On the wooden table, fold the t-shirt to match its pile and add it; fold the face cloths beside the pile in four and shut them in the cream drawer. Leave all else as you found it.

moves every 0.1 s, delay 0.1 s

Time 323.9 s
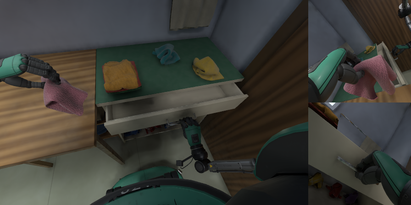C556 R545649316479548585487412546000t515542624i522552626m503549625r488555621l472555610e606580256 L424575313554581523425559469007t516462623i520439625m505442626r488446622l472445609e387569218 E486549

R507500478
R507500478
R506500480
R505500485
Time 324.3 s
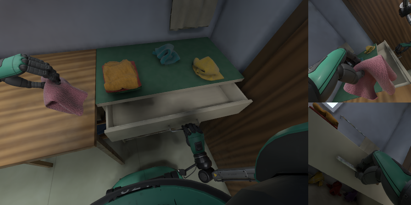C556 R547649307479548585487412546000t515542624i522552625m503549625r488555621l472555610e607579253 L424575313554581523425559469007t516462623i520439625m505442626r488446622l472445609e387569218 E486549

R504500491
hold
R502500498
hold
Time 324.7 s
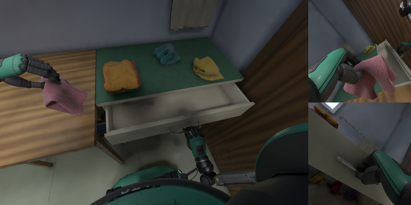C556 R548649304479547586487412546000t515542624i522552625m503549625r488555621l472555610e608579251 L424575313554581523425559469007t516462623i520439625m505442626r488446622l472445609e387569218 E486549

hold
R502500497
R503500495
R503500493
R503500493
R503500493
